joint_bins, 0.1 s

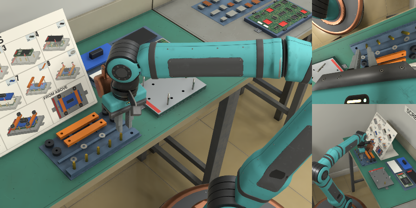R joints -47 -25 125 -1 79 47, 294 249 64, 0 -1 -100, 0 100 -1, 20. Camera -451 742 984, 57 -46 -68, -58 -81 6

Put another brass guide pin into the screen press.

128 128 128 128 128 128 46
